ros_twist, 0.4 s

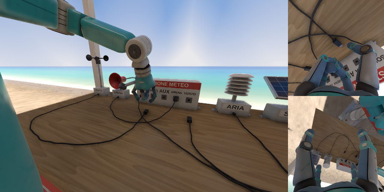R 387 -161 490, 0 0 -100, 0 100 0, 126, tips 0 -73 123, 72 0 123, 0 72 123, -72 0 123. L 450 337 80, 34 14 -93, -39 92 0, 46, tips 0 45 123, -11 0 99, 0 -15 123, 17 0 78. Base. Head 44 17. Camera 144 64 226, 69 66 -30, 69 -72 0

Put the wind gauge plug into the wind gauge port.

right_twist: {linear: {x: 0.000, y: 0.000, z: 0.000}, angular: {x: 0.00, y: 0.00, z: 0.00}}
right_gripper: {position: 0.126}
right_thumb: {thumb_x: 0.000, thumb_y: 0.000, thumb_z: 0.000}
right_index: {index_x: 0.000, index_y: 0.000, index_z: 0.000}
right_middle: {middle_x: 0.000, middle_y: 0.000, middle_z: 0.000}
right_ring: {ring_x: 0.000, ring_y: 0.000, ring_z: 0.000}
left_twist: {linear: {x: 0.033, y: -0.025, z: -0.093}, angular: {x: 0.04, y: 0.01, z: 0.02}}
left_gripper: {position: 0.046}
left_thumb: {thumb_x: 0.000, thumb_y: 0.000, thumb_z: 0.000}
left_index: {index_x: 0.000, index_y: 0.000, index_z: 0.000}
left_middle: {middle_x: 0.000, middle_y: 0.000, middle_z: 0.000}
left_ring: {ring_x: 0.000, ring_y: 0.000, ring_z: 0.000}
cmd_vel: {linear: {x: 0.000, y: 0.000}, angular: {z: 0.000}}
head: {pan: 0.00, tilt: 0.00}
